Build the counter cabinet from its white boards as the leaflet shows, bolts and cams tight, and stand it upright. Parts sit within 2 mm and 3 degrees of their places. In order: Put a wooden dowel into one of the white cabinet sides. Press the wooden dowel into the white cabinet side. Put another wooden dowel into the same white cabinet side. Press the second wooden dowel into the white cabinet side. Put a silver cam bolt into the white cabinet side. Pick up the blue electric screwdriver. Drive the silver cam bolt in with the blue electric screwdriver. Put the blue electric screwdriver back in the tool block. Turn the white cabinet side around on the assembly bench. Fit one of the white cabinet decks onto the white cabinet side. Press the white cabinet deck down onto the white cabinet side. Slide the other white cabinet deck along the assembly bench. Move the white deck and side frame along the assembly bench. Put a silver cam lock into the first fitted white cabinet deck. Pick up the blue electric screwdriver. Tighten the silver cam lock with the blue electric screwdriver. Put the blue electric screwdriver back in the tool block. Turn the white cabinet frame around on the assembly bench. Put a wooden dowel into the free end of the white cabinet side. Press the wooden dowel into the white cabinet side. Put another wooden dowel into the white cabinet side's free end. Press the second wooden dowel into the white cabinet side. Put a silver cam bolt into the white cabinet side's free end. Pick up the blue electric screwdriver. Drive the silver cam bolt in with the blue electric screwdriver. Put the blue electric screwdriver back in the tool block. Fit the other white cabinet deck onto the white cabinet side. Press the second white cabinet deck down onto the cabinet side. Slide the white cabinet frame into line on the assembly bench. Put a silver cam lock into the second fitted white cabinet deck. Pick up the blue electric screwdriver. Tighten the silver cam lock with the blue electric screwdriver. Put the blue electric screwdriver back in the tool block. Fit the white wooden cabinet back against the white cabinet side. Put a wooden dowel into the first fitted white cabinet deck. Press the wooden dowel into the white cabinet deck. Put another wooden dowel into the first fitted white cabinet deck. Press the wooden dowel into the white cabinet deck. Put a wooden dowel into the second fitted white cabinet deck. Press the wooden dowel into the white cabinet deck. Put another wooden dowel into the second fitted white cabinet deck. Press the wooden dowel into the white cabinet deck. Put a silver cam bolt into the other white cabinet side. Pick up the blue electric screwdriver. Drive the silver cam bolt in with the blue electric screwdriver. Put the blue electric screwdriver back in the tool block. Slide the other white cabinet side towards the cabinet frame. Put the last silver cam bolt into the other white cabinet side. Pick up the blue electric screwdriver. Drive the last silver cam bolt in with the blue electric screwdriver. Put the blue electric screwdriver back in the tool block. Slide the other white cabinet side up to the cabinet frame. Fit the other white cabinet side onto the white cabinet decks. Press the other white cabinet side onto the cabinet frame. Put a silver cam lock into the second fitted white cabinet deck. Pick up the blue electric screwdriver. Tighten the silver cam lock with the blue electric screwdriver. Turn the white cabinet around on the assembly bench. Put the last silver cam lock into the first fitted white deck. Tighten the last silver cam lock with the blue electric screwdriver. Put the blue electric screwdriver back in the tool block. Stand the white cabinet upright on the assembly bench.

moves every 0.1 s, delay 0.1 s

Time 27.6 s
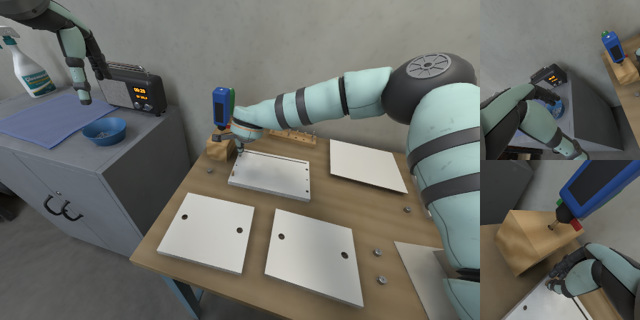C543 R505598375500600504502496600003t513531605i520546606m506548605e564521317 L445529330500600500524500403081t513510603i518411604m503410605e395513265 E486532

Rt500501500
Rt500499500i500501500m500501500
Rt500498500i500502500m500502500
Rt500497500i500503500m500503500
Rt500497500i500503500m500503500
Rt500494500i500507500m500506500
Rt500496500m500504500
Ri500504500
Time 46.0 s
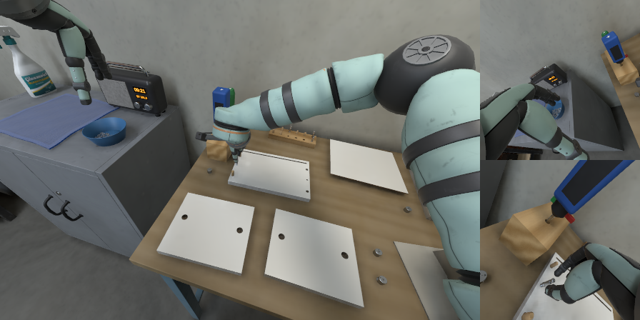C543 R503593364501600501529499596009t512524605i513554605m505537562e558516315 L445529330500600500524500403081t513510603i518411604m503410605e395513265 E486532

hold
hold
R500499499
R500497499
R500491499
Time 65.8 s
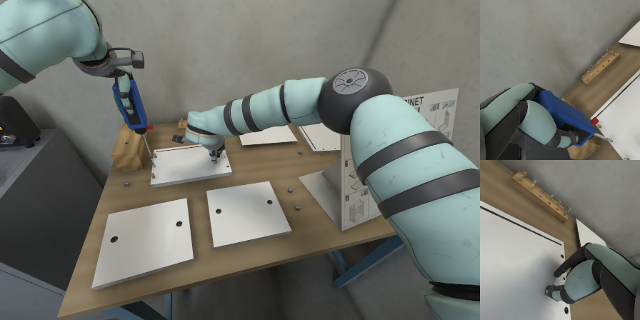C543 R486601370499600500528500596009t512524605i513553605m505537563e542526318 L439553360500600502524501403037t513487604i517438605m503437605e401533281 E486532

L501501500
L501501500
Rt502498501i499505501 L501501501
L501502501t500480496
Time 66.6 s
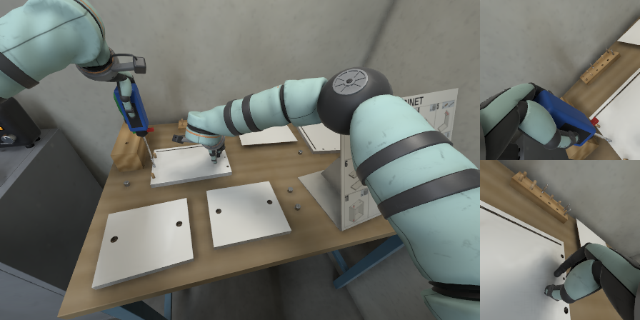C543 R486601370499600500528500596009t512524605i513554605m505537563e542526318 L439555360500600502524502403037t513487604i517438605m503437605e401535281 E486532

Rt502498500 L500505501
Ri499505500 L500507502
L501508502
L500508502
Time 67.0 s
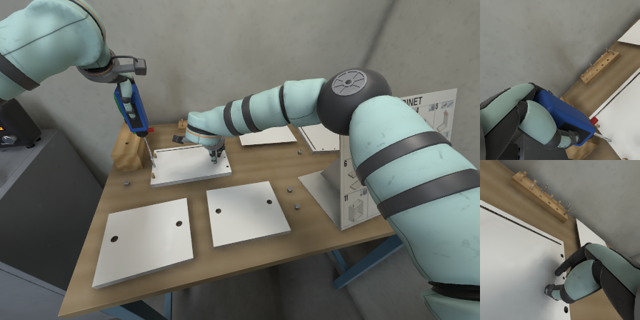C543 R486602370499600500528500596010t513524604i513556605m505537563e541527319 L439555361500600502524502403037t513487604i517438605m503438605e401535281 E486532

L500508502
Ri499502501 L500509502
hold
Lt501480496m501507499
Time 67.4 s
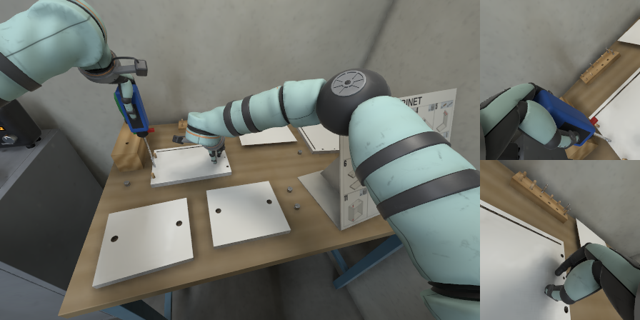C543 R486602371499600500528500596010t513524604i512556605m505537563e541527319 L439556361500600502524502403037t513487604i517437605m503438605e401535282 E486532

R501509500i500502501 L500509502
Ri500502501
Ri500501501
L500509501
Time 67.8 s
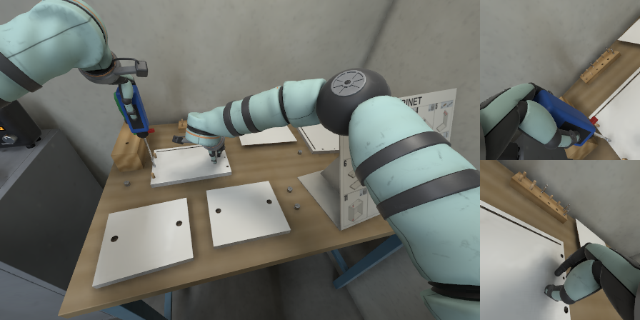C543 R486602371499600501528499596010t513523604i513556605m505537562e541527319 L438556361500600502524502403037t515487604i517437605m503438605e401535282 E486532

Rt501499501
L500509502
L501509502
Ri500501501 L501509502
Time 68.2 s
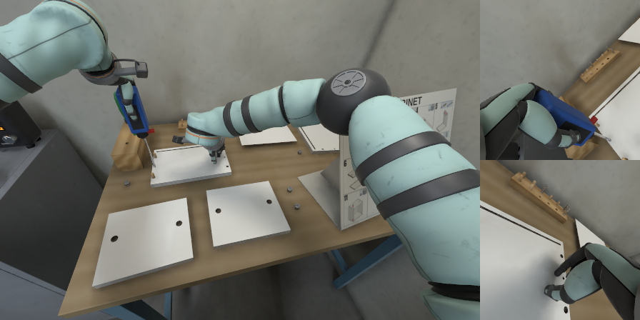C543 R486602371499600501528499596010t513524605i513556606m505537562e541527319 L438556361500600502524502403036t515487604i517437605m503438605e401536282 E486532

hold
Rt500499500 L500509502
Ri500501500 L500510502
hold
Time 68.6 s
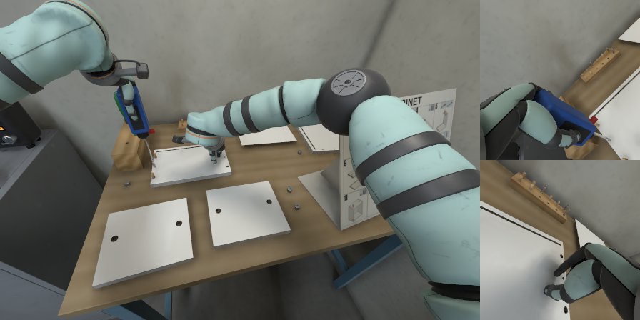C543 R486601371499600501528499596010t513523605i513555606m505537562e541527319 L438557361499600502525502403036t516487604i517437605m503438605e400536282 E486532

L501510502
hold
L501510501
Ri499500500
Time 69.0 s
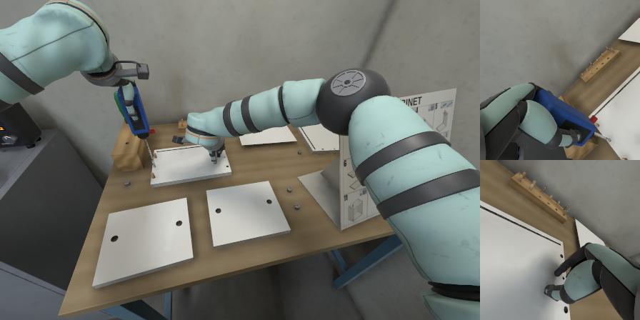C543 R486602371500600501528499596010t513523605i513555606m505537563e541527319 L438557361499600502525502403036t516487604i516437605m503438605e400536282 E486532

L500510502
hold
Rt500500501
Ri500499499
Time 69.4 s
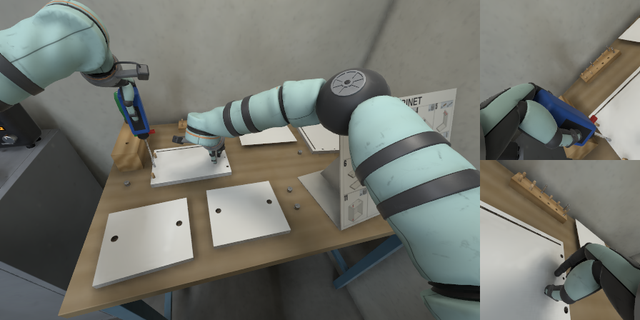C543 R486602371499600501528499596010t513523605i512555606m505537563e541527319 L438557361499600502525502403036t517487604i516437605m503439605e400536282 E486532

hold
hold
Rt500499500
Ri500501501
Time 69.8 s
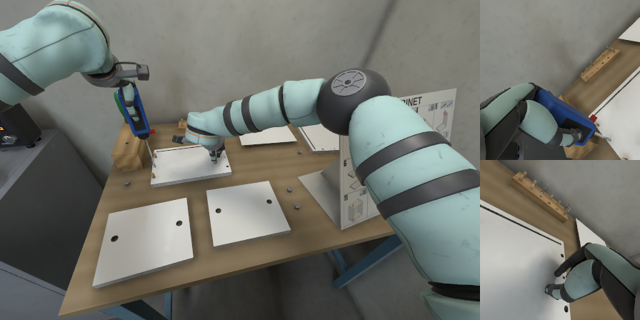C543 R486602370499600500528500596008t513525605i513554605m505537563e541527319 L438557361499600502525502403036t518486604i516437605m503439605e400536282 E486532

Rt499498500
hold
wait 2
R501504501 L501503501
R501498501t499498500 L501498501
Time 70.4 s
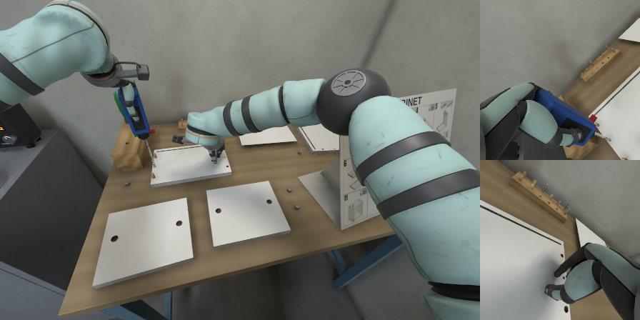C543 R486601370500600500528500596008t513524604i513553605m505537563e541527319 L438557361499600502525502403036t518486604i516437605m503439605e401536281 E486532

R501489500i500503500 L501490501
R501479499i500503500 L501480499
R502473497t500501500i500501500 L502473496
R502470496i500499500 L502469495t501480496m500507497
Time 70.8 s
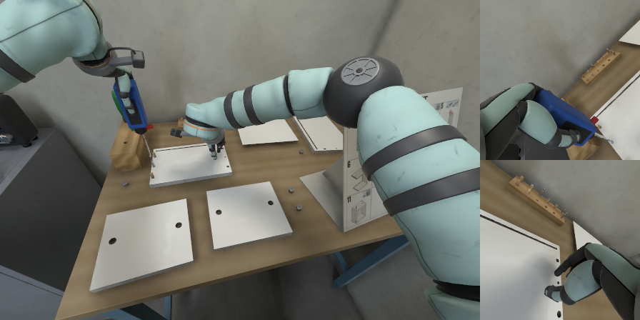C543 R487594369500600500528500596012t512523604i513556605m505537563e543521315 L439550359500600501524501403037t515487604i517437605m504438606e402531279 E486532

R501461497 L502461497
R501456499 L501456499
R501461500 L501462500
R501472500 L501473499
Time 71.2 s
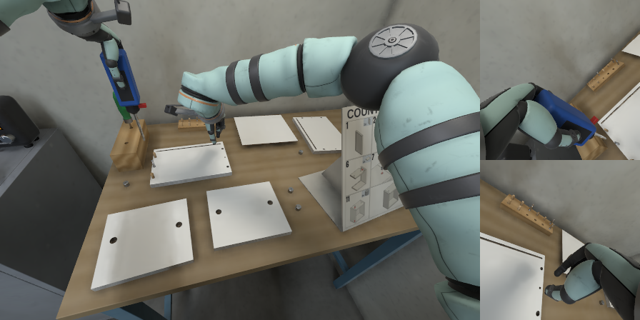C543 R487577369500600500528500596010t512524605i513555605m505537563e545512312 L439534360500600501523501403037t516487604i517437605m503438605e407523280 E486532

R501486499 L501485499t502480496
hold
hold
R500499499
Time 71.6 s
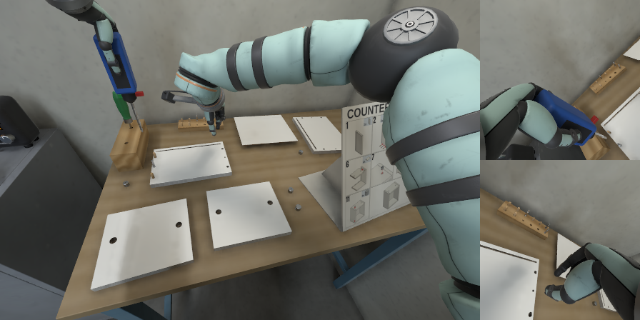C543 R487574369500600500528500596010t512524605i513555605m505537563e545511311 L439531360500600501524501403036t517487604i517437605m503438605e409521280 E486532

hold
R501499498
hold
L501498497t502479496
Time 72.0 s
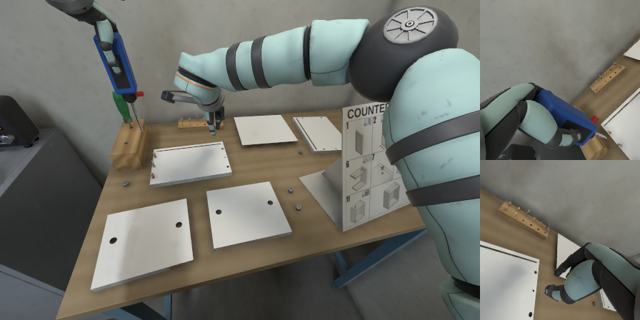C543 R487574369500600500528500596010t512524605i513555605m505537563e545510311 L439531360500600501524501403036t517487604i517437605m503438605e408521280 E486532

hold
L501498497
hold
hold
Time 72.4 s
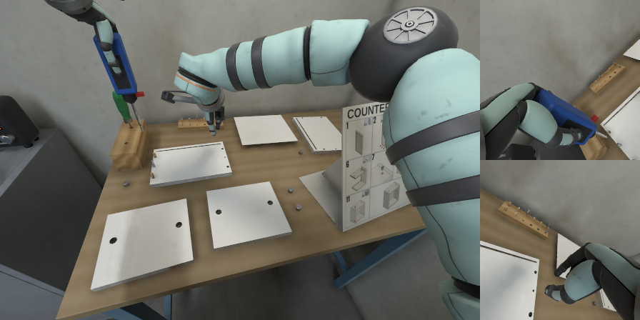C543 R487574369500600500528500596010t512524605i513555605m505537563e545511311 L439531359500600501524501403036t518486605i517437605m503438605e408521280 E486532

hold
B500503502
B498512510
B496525522
L493498495 B494538532
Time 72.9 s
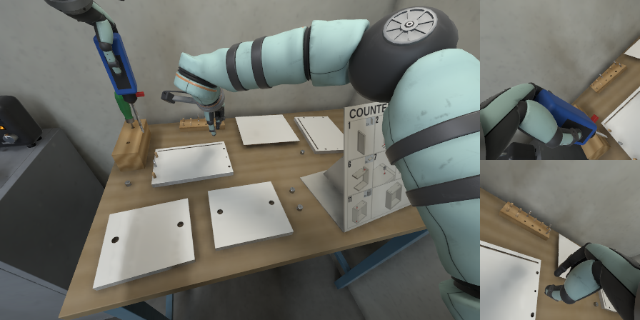C543 R486574369499600500528501596010t512524605i513555605m505537563e539510310 L439531359499600501524501403036t518486605i517437605m503438605e403521277 E486532

B493549541
B491556547
B490560551
B490560552
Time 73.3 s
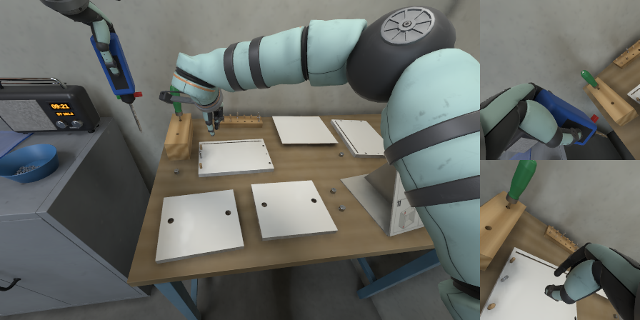C543 R486574368500600500528500596010t512524605i513555605m505537563e540510310 L438531359500600501524501403036t518486605i517437605m503438605e404521276 E486532

B491558550
Lt502480496 B492552545
B493544538
L504498500 B495534528
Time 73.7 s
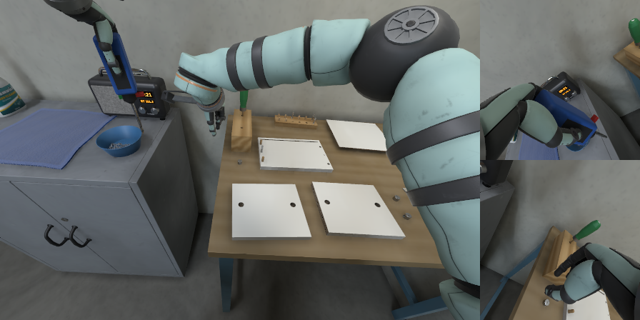C543 R487574369501600500528500596010t512524605i513555605m505537563e543511311 L439531359500600502524501403036t519486605i517437605m503438605e407521278 E486532

B497521518
hold
hold
hold
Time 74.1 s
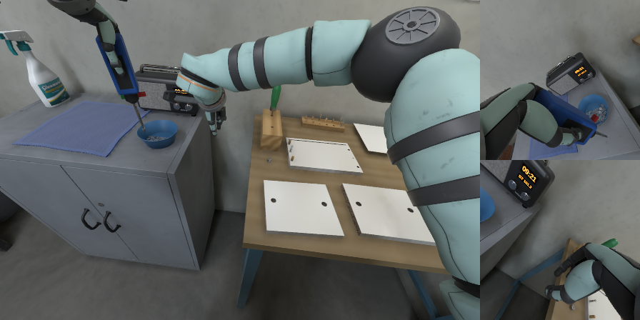C543 R488574369500600500529500596010t512524605i513555605m505537563e548511312 L440531360500600502523501403036t519486605i517437605m503438605e411521281 E486532

hold
hold
hold
hold
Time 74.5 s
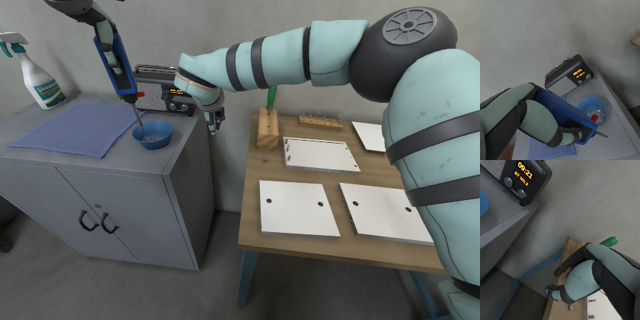C543 R486574369500600500528500596010t512524605i513555605m505537563e544511311 L439531359500600501524501403036t520486605i517437605m503438605e408521279 E486532

hold
hold
hold
Ri500501500
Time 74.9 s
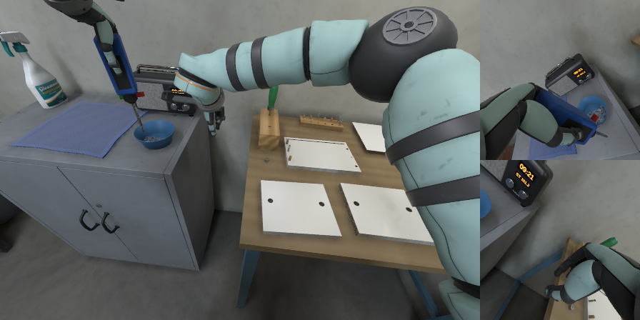C543 R487574369500600500528500596010t512524605i513555605m505537563e544511311 L439531359500600501524501403036t520486605i517437605m503438605e408521280 E486532

Rt500496501i500506501m500499504
Rt500485502i501515502m499503519
Rt500474501i501526501m497522537
Rt500471498i504529498m498542537
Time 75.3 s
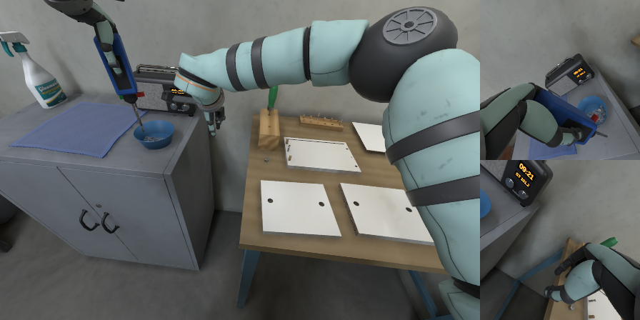C543 R487574369500600500528500596022t512516606i513564607m505537573e545511311 L439531359500600501524501403036t520486605i517437605m503438605e408521280 E486532

Rt501478497i504520497m499550524
hold
hold
Rt500498499 Lt500480495
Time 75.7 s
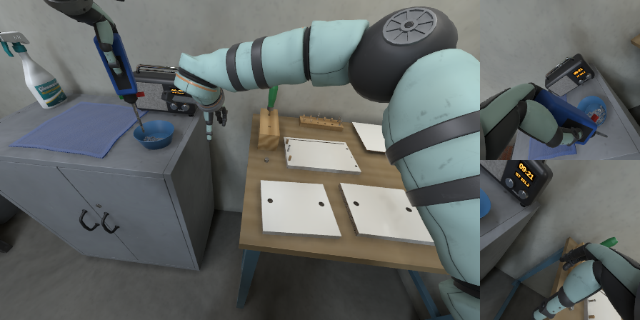C543 R487574369500600500528500596081t513491604i517588605m503586606e545511311 L439531359500600501524501403036t520486605i517437605m503438605e408521280 E486532

R501498498500501500500t500503501i500497501m500496500
R502497498502507501500t500509501i500491501m500489500
R503495499503514502500t500514501i500488501m500488500
R506495499505521503500t500513500i500489500m500488500
